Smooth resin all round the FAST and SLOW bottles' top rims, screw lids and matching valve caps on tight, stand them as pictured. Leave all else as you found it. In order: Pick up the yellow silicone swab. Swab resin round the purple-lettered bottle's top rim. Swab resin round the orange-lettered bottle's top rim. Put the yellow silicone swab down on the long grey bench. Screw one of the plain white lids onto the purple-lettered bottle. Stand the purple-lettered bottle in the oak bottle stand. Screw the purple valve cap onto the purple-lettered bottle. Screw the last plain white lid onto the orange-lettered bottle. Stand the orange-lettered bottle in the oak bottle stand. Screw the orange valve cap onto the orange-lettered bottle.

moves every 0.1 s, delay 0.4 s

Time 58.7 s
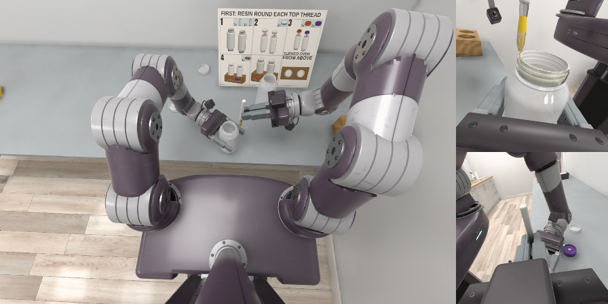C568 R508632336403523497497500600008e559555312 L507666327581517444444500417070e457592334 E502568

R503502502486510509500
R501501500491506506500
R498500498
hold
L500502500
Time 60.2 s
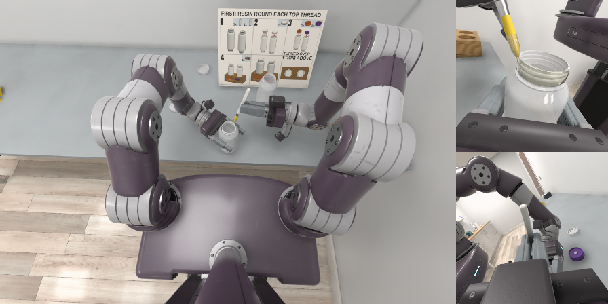C568 R508633343401499516515532593008e563566320 L507666327581517444444501417070e457592334 E502568

R501500488509494504500
R501500488509493503500
R501500488510493503500
R500500487510493502500
R498500487510493501500
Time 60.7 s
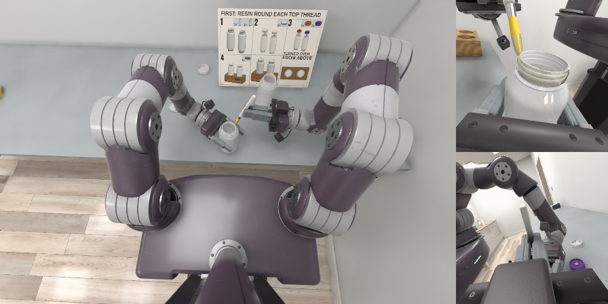C568 R510633339401489509507517598008e565573323 L507666326581517444443501418070e457592334 E502568

R497499487510493500500
R497499487510492500500
R497499487510492499500
R496499486509492498500
R495500487509493498500
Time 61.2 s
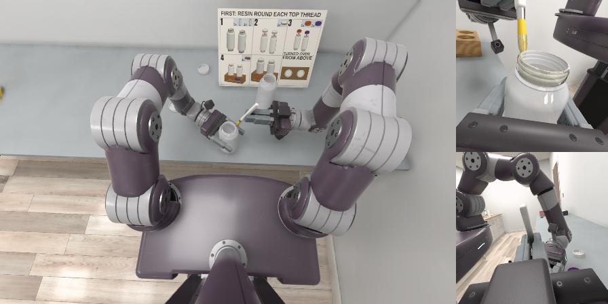C568 R511634334401485497497495600008e566575324 L507666326581517444443501418070e457592334 E502568

R494500487509493498500
R493499488509493497500
R492499487508493496500
R491499487507493495500
R491499489507494495500
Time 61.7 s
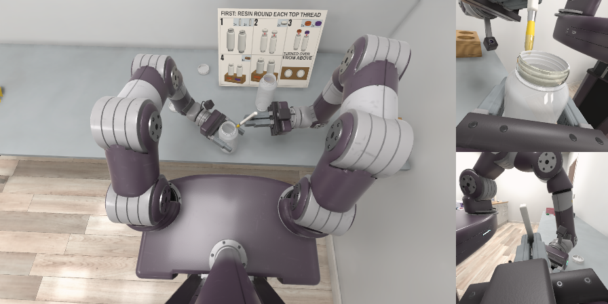C568 R511634330401492485488475596008e564573323 L507666326581517444443501418070e457592334 E502568

R491500490508495494500
R491500491508496494500
R491499491507496494500
R490499492506496494500
R490499493505497494500
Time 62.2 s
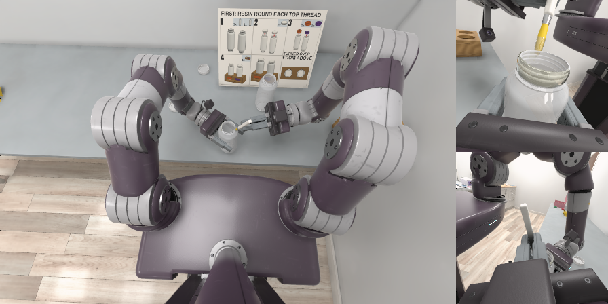C568 R508634325403506477477463590008e561566319 L507666327581516444443500418070e457592334 E502568

R490500495505498493500
R490500494504498493500
R490499495504498493500
R489499496503499493500
R490499498503500492500
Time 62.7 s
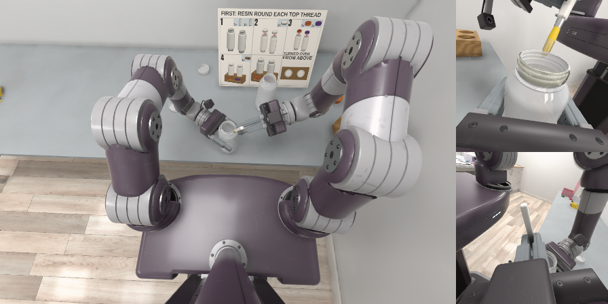C568 R505634322406523475467457584008e556558313 L507666327581516444443500418070e457593334 E502568

R490500498503501493500
R490500499502501493500
R490499501501501493500
R490499502501502493500
R490499502501503494500
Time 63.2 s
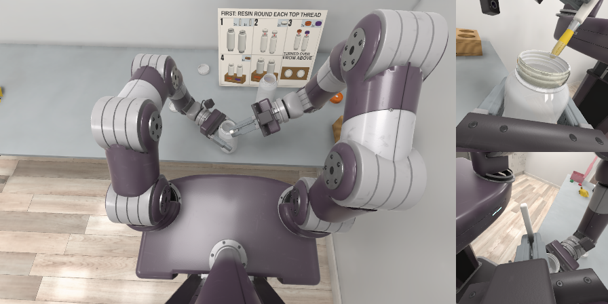C568 R500634321411537475460459582008e551551306 L507666327581517444443500418070e457592334 E502568

R490499502500503494500
R490499503500503495500
R491499504500504495500
R491499505499505495500
R491499506499505495500
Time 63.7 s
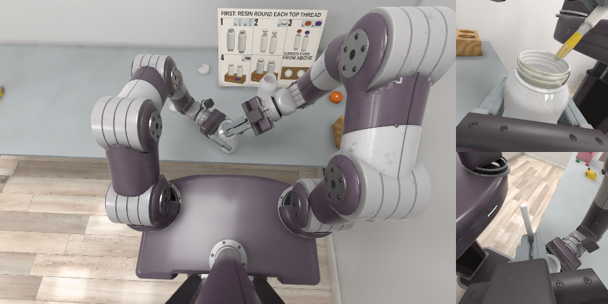C568 R496634321417551478458467584008e546546300 L507666327581516444443500418070e457593334 E502568

R491499507499505496500
R492499508499506496500
R493499508499507496500
R493499509499507497500
R493499510499507497500
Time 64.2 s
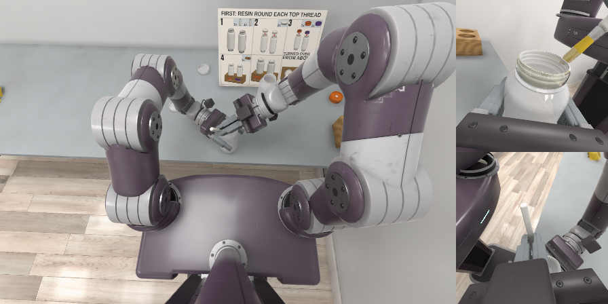C568 R492634322421559481461476589008e543543296 L507666327581517444443499418070e457593334 E502568

R494499511499507498500
R494499511499507498500
R495499512500507499500
R496499512500508499500
R496498513500509499500
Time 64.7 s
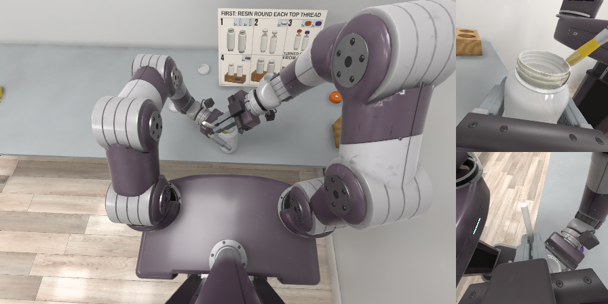C568 R488635325425565486472488595008e541541294 L507666328581516444443499418070e457593335 E502568

R497498513500508499500
R498498514500508500500
R498498514500508500500
R499498515501509500500
R499498514501508500500
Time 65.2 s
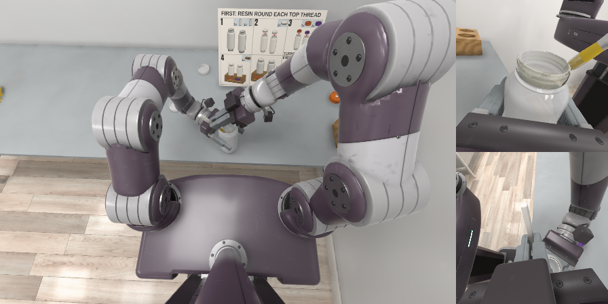C568 R486635329426567491486498599008e540541295 L507666328581516444443498418070e457593335 E502568

R500499511502505500500
hold
hold
R501498506
hold
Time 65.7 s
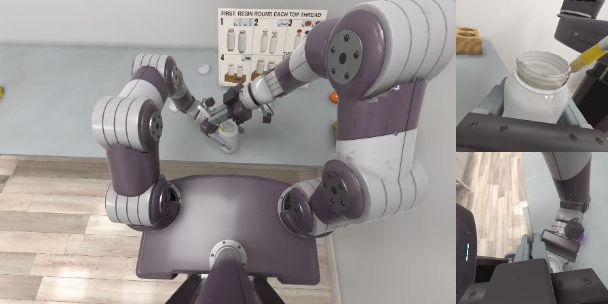C568 R485635333426567496501508600009e539541296 L507666328581517444443498418070e457593335 E502568

hold
hold
hold
hold
R501498499510492500500
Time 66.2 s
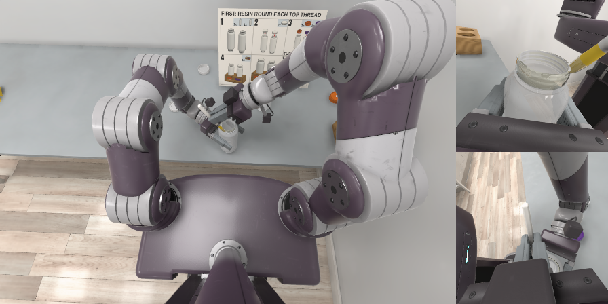C568 R485635333425566496502508600009e539541296 L507666328581517444443498418070e457593335 E502568

R502498492514485501500
R503498488516482502500
R506498486515482504500
R509498486515482505500
R511498487513483506500
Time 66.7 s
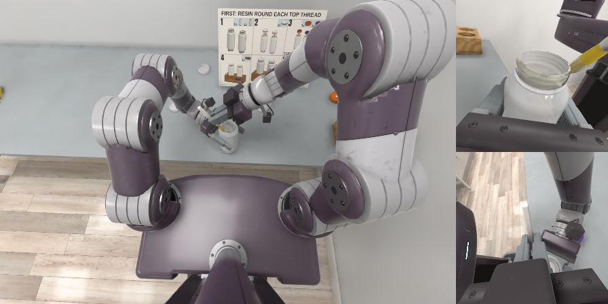C568 R485635332425566495499506600009e539541296 L507666328581517444443498418070e458593334 E502568

R508498491509489503500
hold
hold
R502499501501500499500
hold
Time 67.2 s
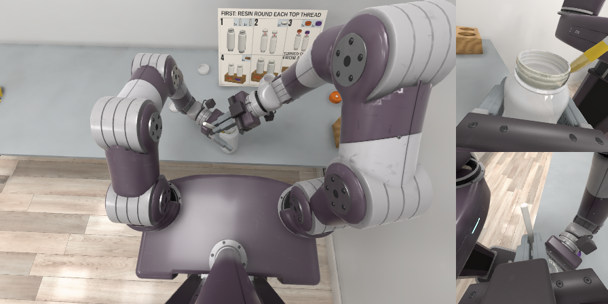C568 R488634325422561486469482594008e541542295 L508666327581519445444499417070e458592334 E502568

hold
hold
hold
hold
hold
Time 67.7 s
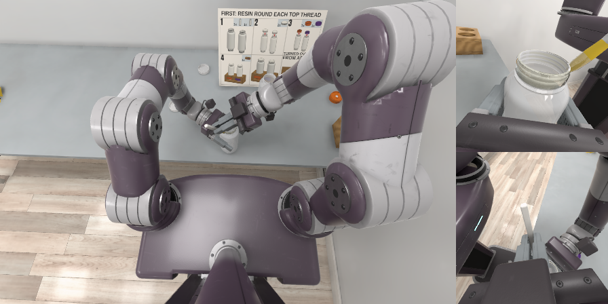C568 R489634324422560484466480592008e541542295 L508666327581519445444499417070e458592334 E502568

hold
hold
hold
hold
hold
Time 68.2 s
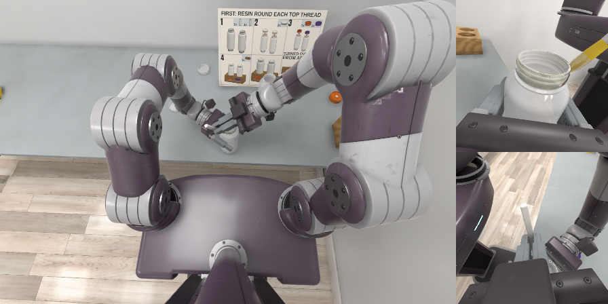C568 R489634324422561484466480592008e541542295 L508666327581519445444499417070e458592334 E502568

hold
hold
hold
hold
hold
